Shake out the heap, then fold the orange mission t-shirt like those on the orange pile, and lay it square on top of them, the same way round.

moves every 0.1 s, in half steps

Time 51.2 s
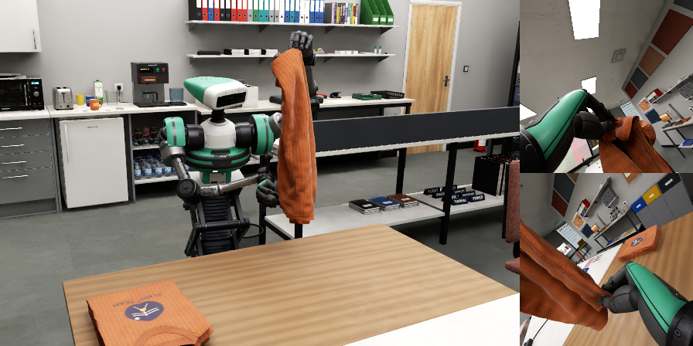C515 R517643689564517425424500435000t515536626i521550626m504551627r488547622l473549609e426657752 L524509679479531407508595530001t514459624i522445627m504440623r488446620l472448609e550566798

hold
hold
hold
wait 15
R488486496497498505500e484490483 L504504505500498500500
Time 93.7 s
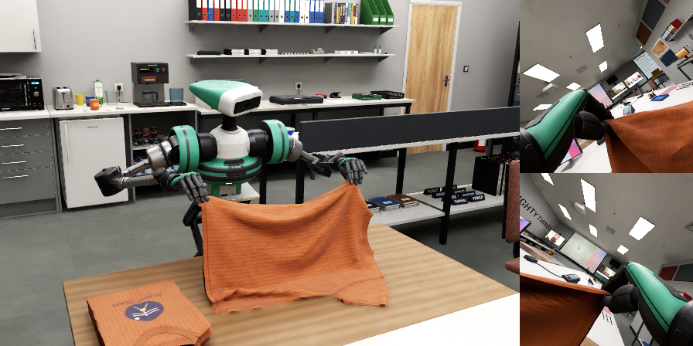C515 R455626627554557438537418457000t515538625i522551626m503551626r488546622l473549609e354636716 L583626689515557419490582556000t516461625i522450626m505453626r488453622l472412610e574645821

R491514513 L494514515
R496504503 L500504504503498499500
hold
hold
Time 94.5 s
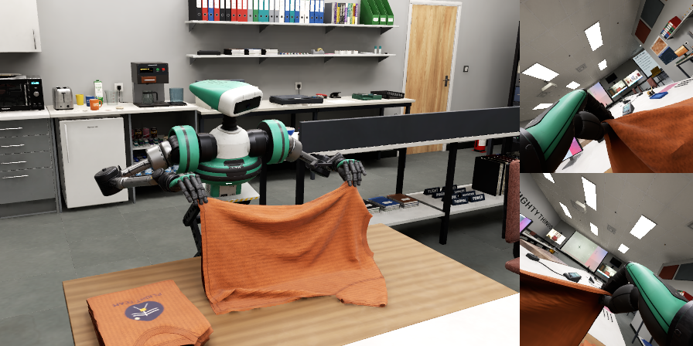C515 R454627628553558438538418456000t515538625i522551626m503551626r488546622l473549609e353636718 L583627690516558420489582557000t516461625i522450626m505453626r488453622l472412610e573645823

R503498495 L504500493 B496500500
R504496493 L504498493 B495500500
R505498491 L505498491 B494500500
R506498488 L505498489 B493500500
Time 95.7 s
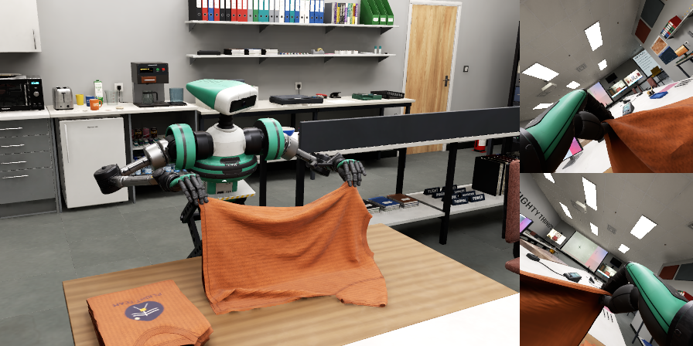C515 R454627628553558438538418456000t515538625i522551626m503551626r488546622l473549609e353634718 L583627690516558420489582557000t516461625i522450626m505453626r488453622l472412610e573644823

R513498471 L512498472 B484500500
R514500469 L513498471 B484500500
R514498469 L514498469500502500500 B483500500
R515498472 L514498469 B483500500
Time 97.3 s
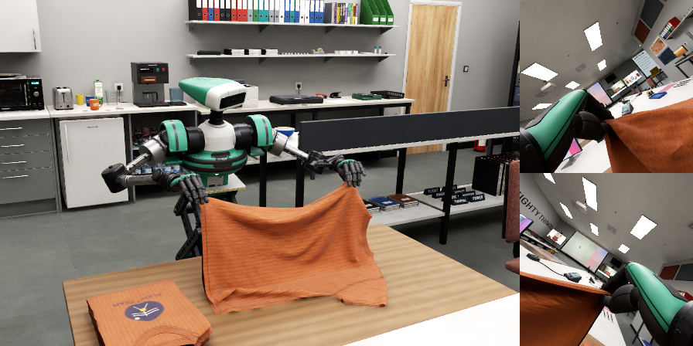C515 R455627628554558439538418456000t515538625i522551626m503551626r488546622l473549609e359635724 L583627690515558420489582557000t516461625i522450626m505453626r488453622l472412610e566642823

R513498475 L513498475 B485500500
R510498476 L513498475 B486500500
R511500474 L513500475 B486500500
R509498478 L511498479 B487500501
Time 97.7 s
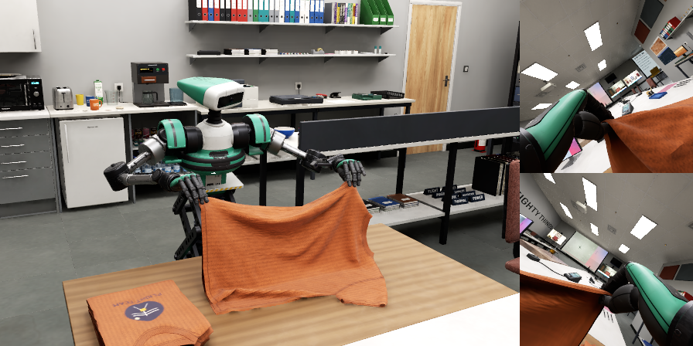C515 R455627628554558438538418456000t515538625i522551626m503551626r488546622l473549609e360633726 L583627690515558420489582557000t516461625i522450626m505453626r488453622l472412610e563640824

R509496482 L509498482 B489500500
R508498484 L506498483 B490500500
R507498481 L506500483 B491500500
R506500483 L508500484 B491500500
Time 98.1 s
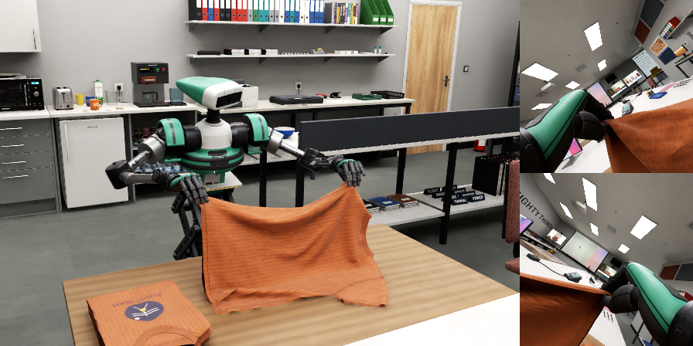C515 R455627628554558439538418456000t515538625i522551626m503551626r488546622l473549609e361632727 L583627691515558420489582557000t516461625i522450626m505453626r488453622l472412610e561639824

R505498489 L506498488 B493500500
R505498491 L505498491 B494500500
R504500493 L504500493 B495500500
R502500492
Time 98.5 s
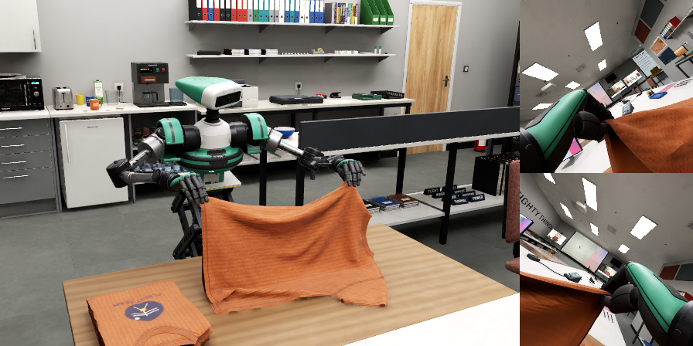C515 R455627628554558438538418456000t515538625i522551626m503551626r488546622l473549609e362631728 L583627691516558420489582557000t516461625i522450626m505453626r488453622l472412610e560637824

L501498498 B498500500
hold
L501500498
hold
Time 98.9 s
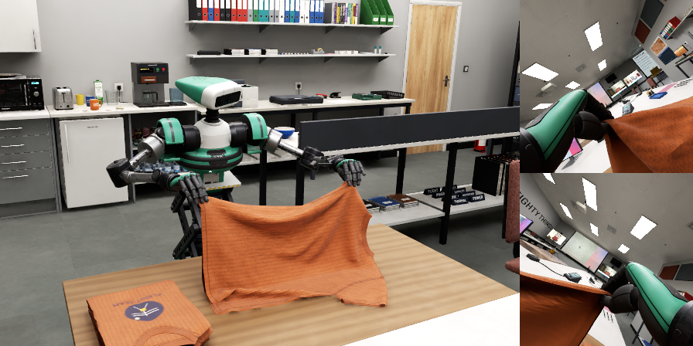C515 R455627628554558438538418456000t515538625i522551626m503551626r488546622l473549609e362631728 L583627691516558420489582556000t516461625i522450626m505453626r488453622l472412610e560637824

hold
hold
R485522524502500501500 L486524522502500501500
R473548549504502502500 L473550544504502500500
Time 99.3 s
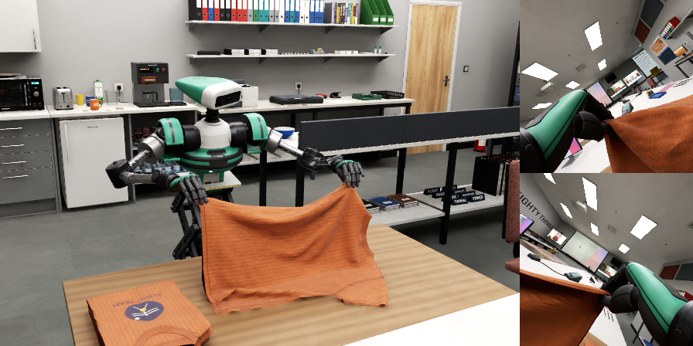C515 R453630631553559439538419456000t515538625i522551626m503551626r488546622l473549609e361632729 L582630693515558420489581557000t516461625i522450626m505453626r488453622l472412610e560638825

R463572567504502505500 L465572563506502501500
R466576570504500505500 L467574569506500501500
R465584572508500506500 L467584573510500503500
R467588573508500506500 L464586574511500501500
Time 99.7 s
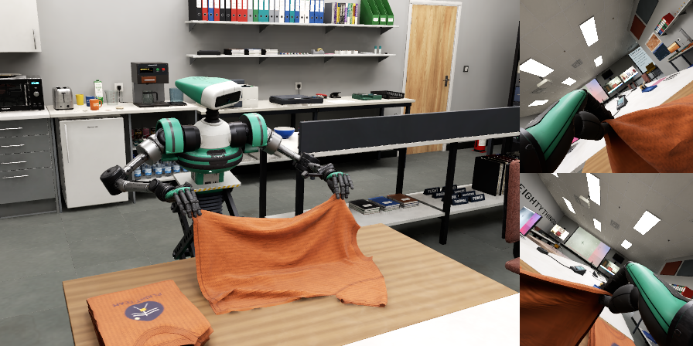C515 R446646645551563441541422452000t515538625i522551626m503551626r488546622l473549609e352642741 L575646707514563423488578562000t516460625i522450626m505453626r488453622l472412610e557648839

R466588575508500506500 L463586576511500501500
R466588575508500506500 L462588577510500503500
R464586574508500506500 L465586577510500503500
R466586570508500506500 L465584572511500501500
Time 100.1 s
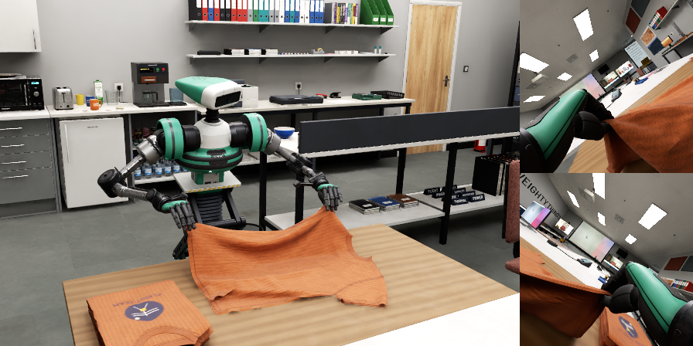C515 R439664660548568444544427448000t515538625i522551626m503551626r488546622l473549609e344650755 L568664722514568428487574567000t516460625i522449626m505453626r488453622l472412610e550654855

R468582567508500506500 L468580567511500501500
R472576564508500506500 L470576563511500501500
R473570558507500508500 L472570560510500503500
R475564553507500508500 L474564554510502503500
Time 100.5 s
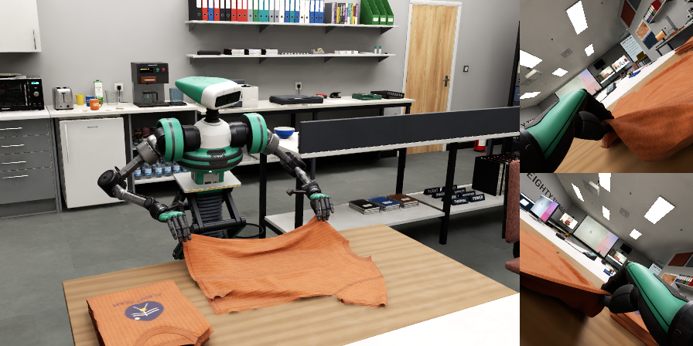C515 R433679673544573448547431445000t515538625i522551626m503551626r488546622l473549609e340654768 L561679735513573432486569571000t516460625i522449626m505453626r488453622l472412610e543657867

R479556545510500507500 L476556546512502504500
R483546536509500505500 L482546536511500501500
R490526520504500505500 L489526521
R498510508 L496510507504500500500
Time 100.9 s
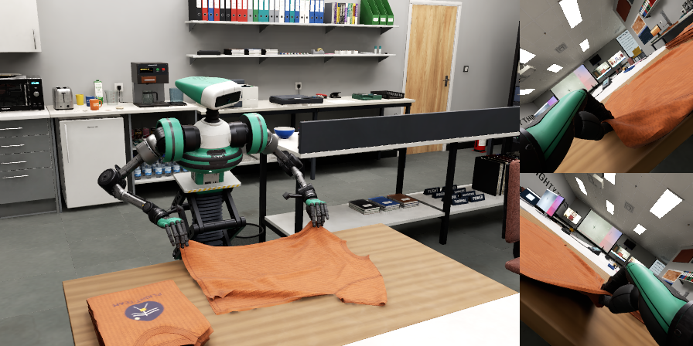C515 R430686679542576451550435442000t515538625i522551626m503551626r488546622l473549609e338654775 L558687741512576436486565575000t516460625i522449626m505453626r488453622l472412610e539657873

R500500500502498501500 L500500500502500501500
R500500500
hold
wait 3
L501500498
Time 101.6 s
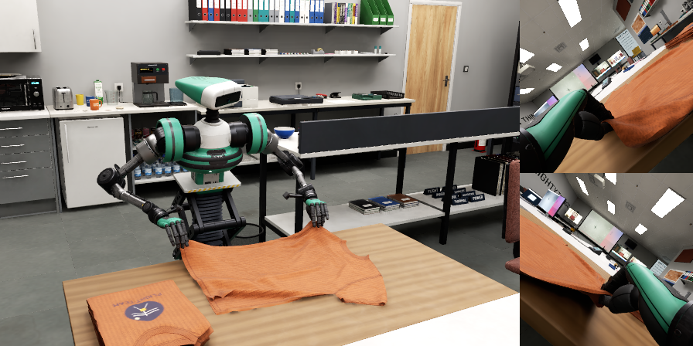C515 R430687680542577452550436442000t515538625i522551626m503551626r488546622l473549609e337653774 L558687741512577437486564575000t516460625i522449626m505452626r488453622l472412610e539657873

hold
hold
hold
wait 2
R503480499503502504500 L505480496504498500500
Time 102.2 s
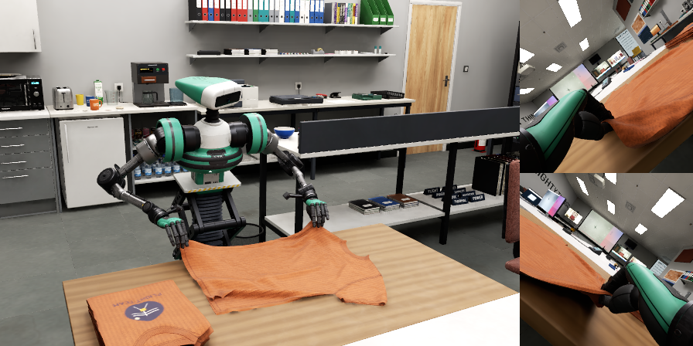C515 R430687680542577452550436442000t515538625i522551626m503551626r488546622l473549609e337653774 L559687741512577437486564576000t516460625i522449626m505453626r488453622l472412610e539657873

R506458496506504505500 L510458489508496502500
R510438489510506507500 L515436480510496503500
R511430483512506508500 L516430472514496503500
R515424476511504510500 L516424465514496503500
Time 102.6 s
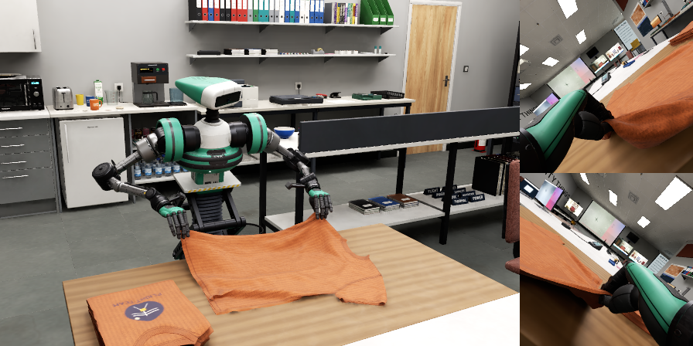C515 R432674677536582455551443436000t515538625i522551626m503551626r488546622l473549609e335645766 L561675737512582444482557580000t516460625i522449626m505453626r488453622l472412610e547651869

R515424472511504510500 L517422462514494503500
R515426467511506510500 L517426462514494503500
R514428469512506508500 L517428464514496503500
R513436471510504507500 L515436467512496504500
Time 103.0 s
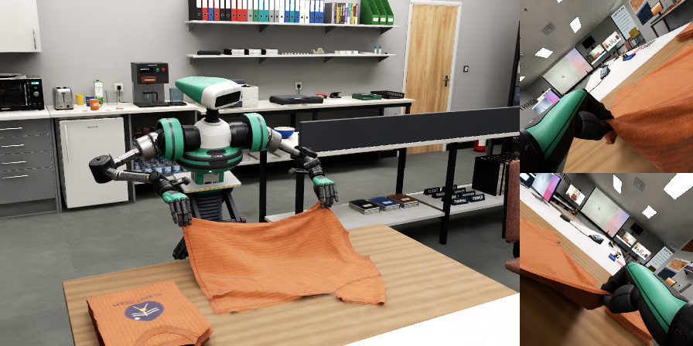C515 R435660671529587461552451430000t515538625i522551626m503551626r488546622l473549609e336634753 L565660729512587453478549585000t516460625i522449626m505452626r488453622l472412610e556644858

R514444473508504506500 L513444471510496503500
R510460480507502504500 L508460480508498502500
R506474488505500503500 L505472487506500501500
R503486495
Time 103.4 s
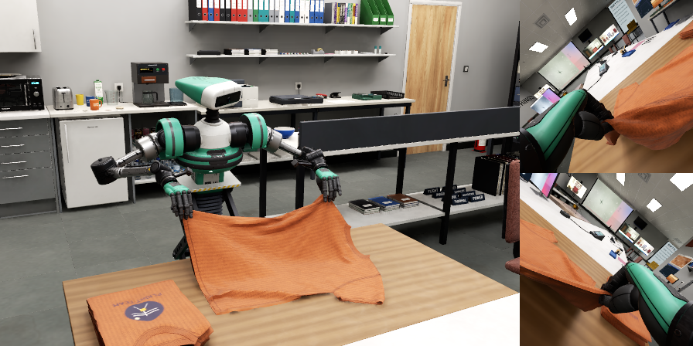C515 R436653667526590465552456427000t515538625i522551626m503551626r488546622l473549609e340634748 L566653726512590458476544587000t516460625i522449626m505452626r488453622l472412610e559643850

hold
hold
L500498500
hold
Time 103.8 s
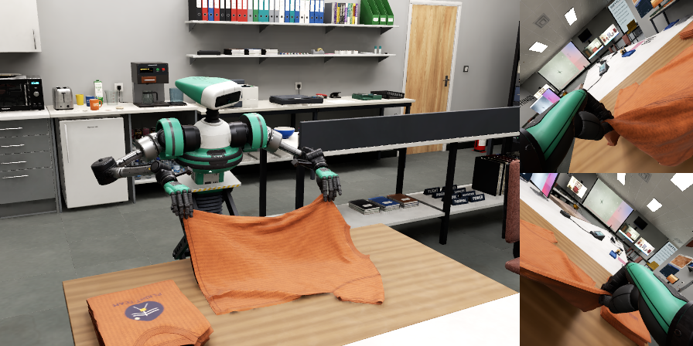C515 R436653667526590464552456427000t515538625i522551626m503551626r488546622l473549609e341634747 L566653726512590458476544587000t516460625i522449626m505452626r488453622l472412610e559643849

hold
hold
hold
hold
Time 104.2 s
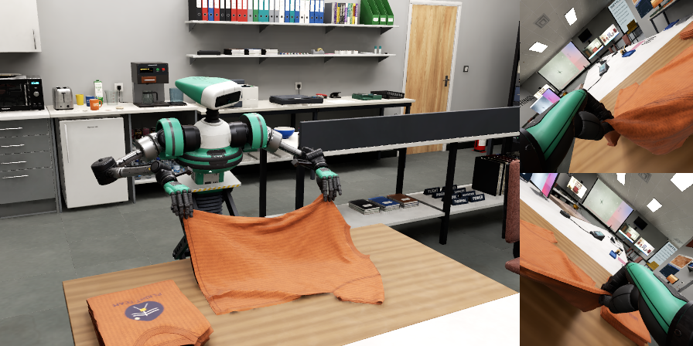C515 R436653667526590464552456427000t515538625i522551626m503551626r488546622l473549609e340634747 L566653726512590458476544587000t516460625i522449626m505452626r488453622l472412610e559643849

hold
hold
hold
hold
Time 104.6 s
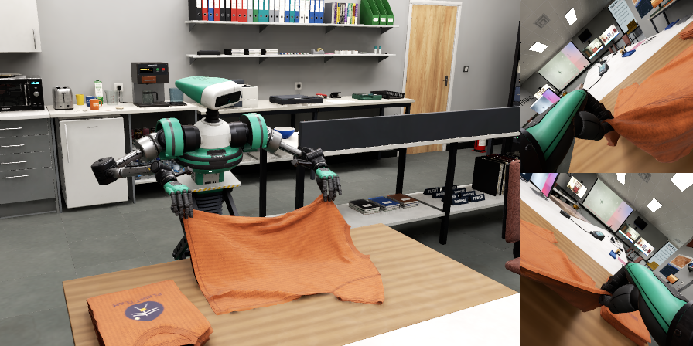C515 R436653667526590464552456427000t515538625i522551626m503551626r488546622l473549609e340634747 L566653726512590458476544587000t516460625i522449626m505452626r488453622l472412610e559643849

hold
hold
hold
hold
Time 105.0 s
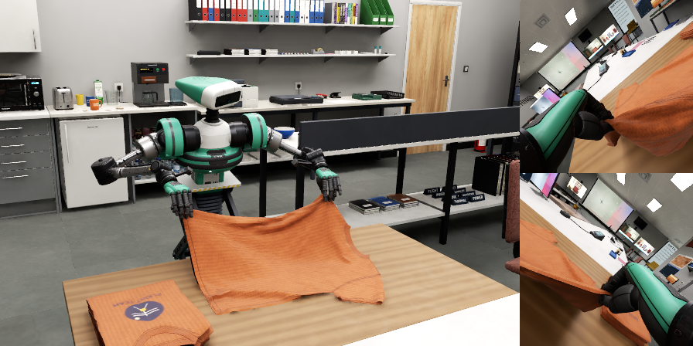C515 R436653667526590464552456427000t515538625i522551626m503551626r488546622l473549609e340634747 L566653726512590458476544587000t516460625i522449626m505452626r488453622l472412610e559643849

hold
hold
hold
hold
hold
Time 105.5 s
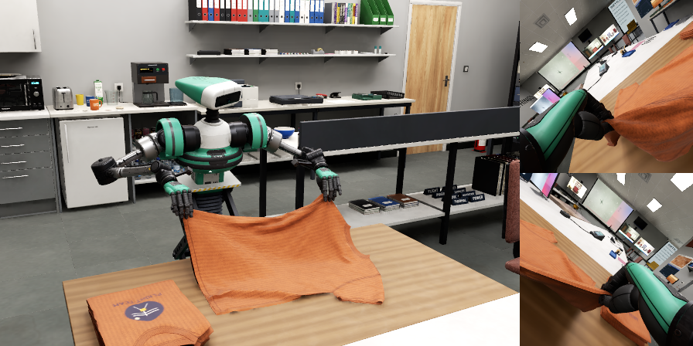C515 R436653667526590464552456427000t515538625i522551626m503551626r488546622l473549609e340634747 L566653726512590458476544587000t516460625i522449626m505452626r488453622l472412610e559643849

hold
hold
hold
hold
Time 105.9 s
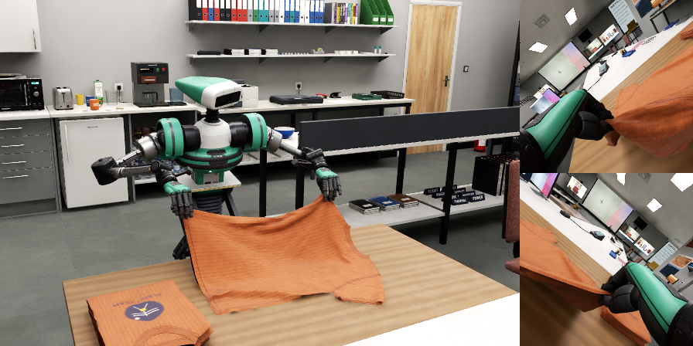C515 R436653667526590464552456427000t515538625i522551626m503551626r488546622l473549609e340634747 L566653726512590458476544587000t516460625i522449626m505452626r488453622l472412610e559643849

R495524511503502504500 L495522511504498502500
R491548522506504505500 L491548522508496502500
R487568529512506508500 L486568531513494505500
R486572531515506510500 L484572530518494505500
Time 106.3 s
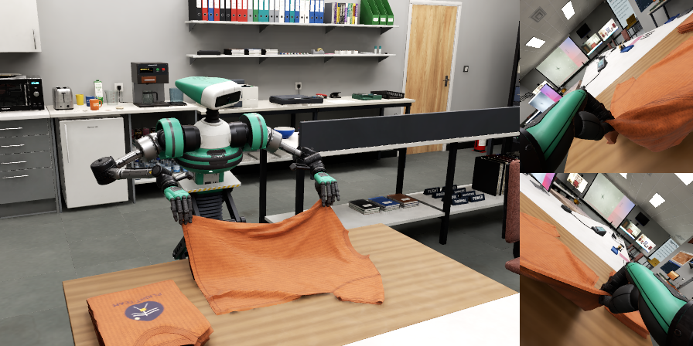C515 R435661670522592467552461424000t515538625i522551626m503551626r488546622l473549609e339634749 L565661729511592462474539588000t516460625i522449626m505452626r488453622l472412610e558643852

R490574524519504512500 L486572527521494506500
R495570511520504513500 L491568518523496507500
R506562485524506515500 L500562500525496508500
R517554462526506515500 L508556480528496507500
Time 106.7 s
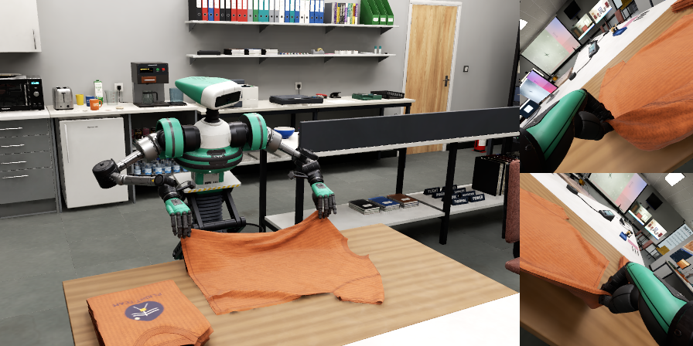C515 R433675673513597480552476418000t515538625i522551626m503551626r488546622l473549609e342640748 L563675733507597478469524592000t516460625i522449626m505452626r488453622l472412610e557646851

R529548443526504515500 L515550463529494510500
R534548434525504517500 L519550454529494510500
R536546431523504516500 L521548450529496510500
R536546431524504515500 L522548448527496509500
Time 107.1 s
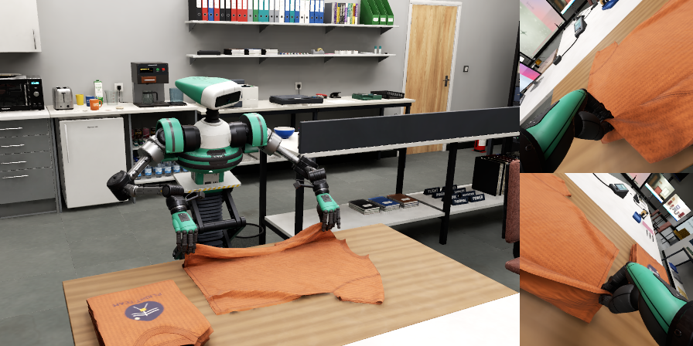C515 R439686662501600498551498414000t515538625i522551626m503551626r488546622l473549609e362648737 L567686726500600498464502593000t516460625i522449626m505452626r488453622l472412610e554651833

R530544437522504514500 L520544452525498508500
R525540447520502513500 L518540460523500507500
R517530464515502510500 L512530472518500505500
R509518478508500506500 L508518484512500504500
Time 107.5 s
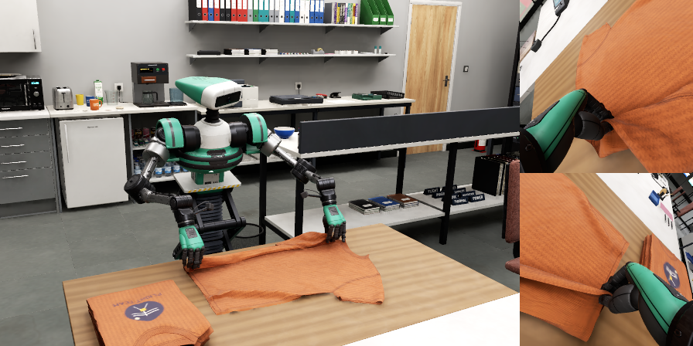C515 R444694652492599514549516414000t515538625i522551626m503551626r488546622l473549609e380647729 L570695718494599514464485592000t516460625i522449626m505452626r488453622l472412610e550651816

R503508490504500502500 L503508495
hold
hold
L500498500
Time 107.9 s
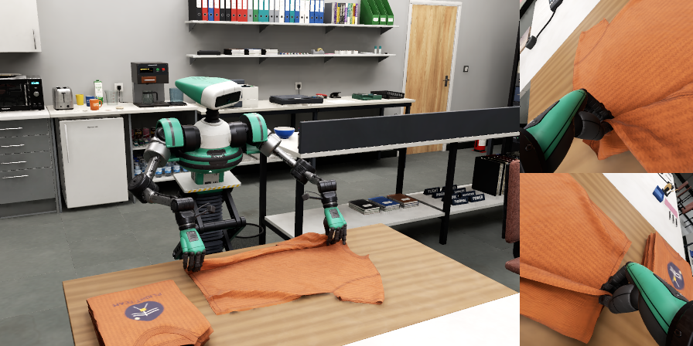C515 R445695650492598515549518415000t514538625i522551626m503551626r488546622l473549609e383647728 L571696717494598516464483592000t516460625i522449626m505452626r488453622l472412610e549651814

hold
L501500498
L501506498
L504512497
L504512497t503473487i497514494m500504496r499496500l500501500
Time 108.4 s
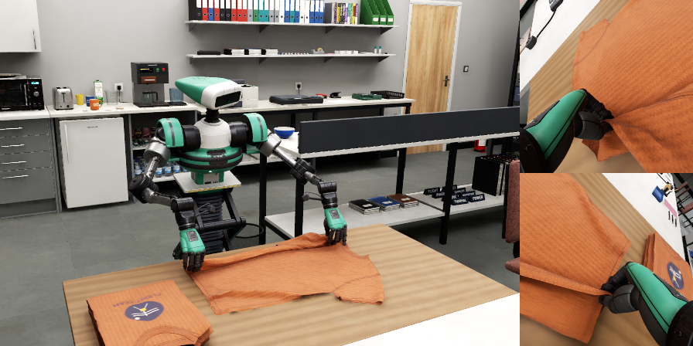C515 R444696650492598515549517415000t514538625i522551626m503551626r488546622l473549609e383647728 L571697717494599516464483592000t516460625i522449626m505452626r488453622l472412610e549651814

Lt500495496i499497499m499490499r499488502l500508501
Lt500514500i499485500m499482500r499482501l501513500
Lt500519501i500483499m500485500r500484500l501511498
Lt500519501i500484499m500486500r500491499
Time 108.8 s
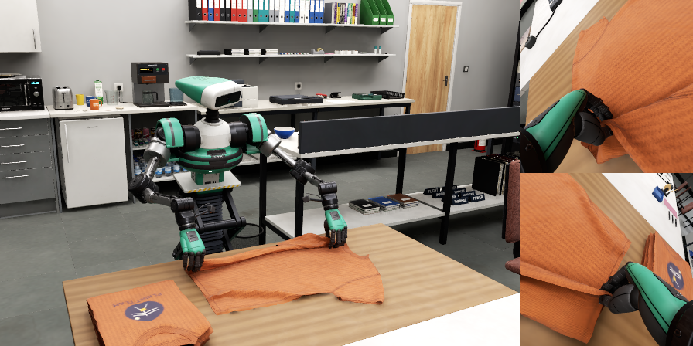C515 R444696650492598515549517415000t514538625i522551626m503551626r488546622l473549609e383647728 L571698716494599516464483592018t515469624i521436626m504437625r487437623l473427611e549651813

Lt500508500i500493499m500493500r501496499l500501499
Lt500501500i500499500r500496499
L499496502t500501500i500499500m500498500r500494500l500497500
L503482504498496499500t500505500i500495500m500494500r500491500l500493500
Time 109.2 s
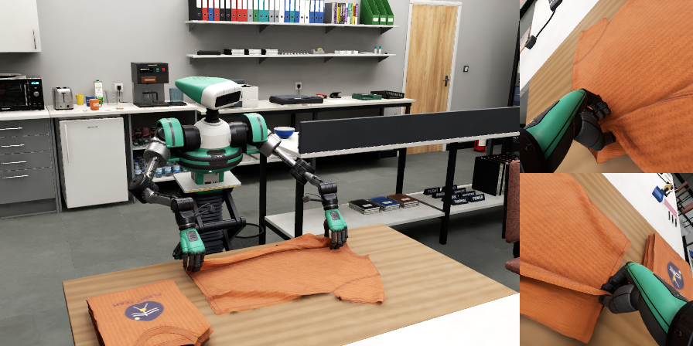C515 R444696650492598515549517415000t514538625i522551626m503551626r488546622l473549609e383647728 L571698716494599516464483592033t515477624i521429625m504430625r487430621l473427609e549651814

L504464505495494497500
L507452504493494496500t500504500
L505450503493494496500
L507450504493494496500
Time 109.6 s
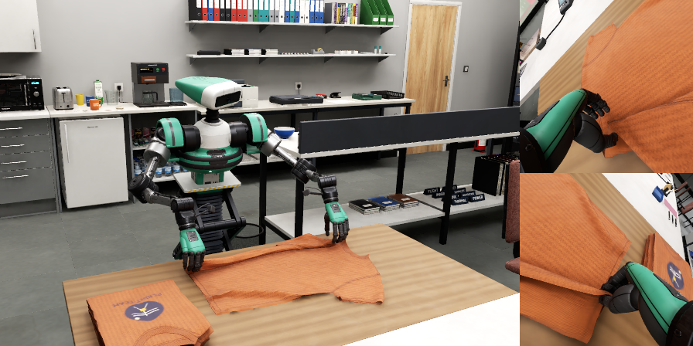C515 R444696650492598515549517415000t514538625i522551626m503551626r488546622l473549609e383647728 L572689717495599512460487591043t515482624i521424625m504424625r488423622l473421610e551650816

L502452505492494498500
L476468512492496498500
L447488520491498495500
L426502525491500495500e502516544
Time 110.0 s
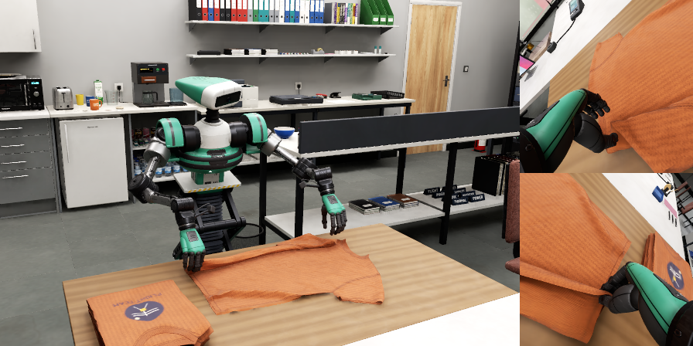C515 R445696650492598515549517415000t514538625i522551626m503551626r488546622l473549609e383647728 L568683719497600506457494590043t515482624i521424625m504424625r488423622l473421610e552650821

L422502525491500495500e501514541
L422502525492500498500
L423504523492500498500
L425502524493500496500
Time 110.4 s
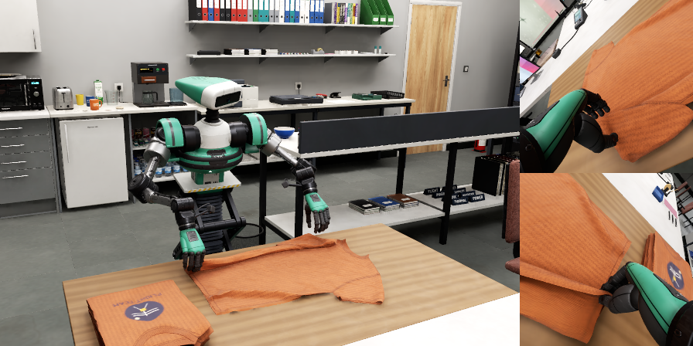C515 R444696650492598515549517415000t514538625i522551626m503551626r488546622l473549609e383647728 L552684724500600499457501590043t515482624i521424625m504424625r488423622l473421610e552654829

L422502525491500495500
L422502525491500495500
L426502522492500498500
L452500516495500497500
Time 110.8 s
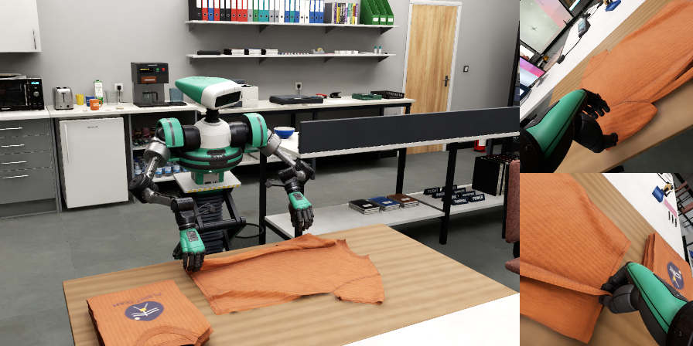C515 R444696650492598515549517415000t514538625i522551626m503551626r488546622l473549609e383647728 L537684728503600493457508590043t515482624i521424625m504424625r488423622l473421610e550657833

L478500507498500499500
L497500501
hold
hold
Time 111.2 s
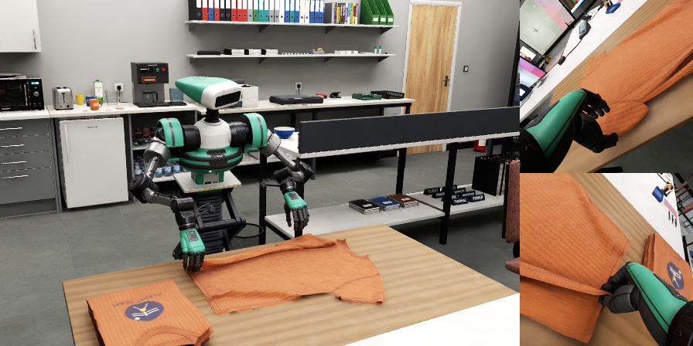C515 R445696650492598515549517415000t514538625i522551626m503551626r488546622l473549609e383647728 L534684729504600492457509590043t515482624i521424625m504424625r488423622l473421610e549658834

L497526501
L495552502
L494570504
L495564502
